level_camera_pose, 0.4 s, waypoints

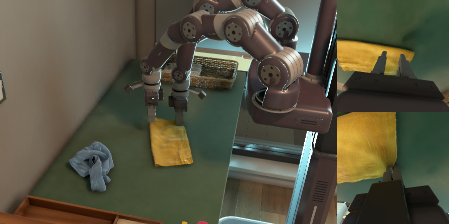R 65 950 1451, 0 100 -5, -8 5 100, 8. L -48 882 1385, 0 100 0, -7 0 100, 35. Base. Camera 1744, 1 53 85, 100 -2 0
R516737613500600495492505600008 L488720596500600500493500600035 B500500500

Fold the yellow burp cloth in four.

R516738611500600495492505600007
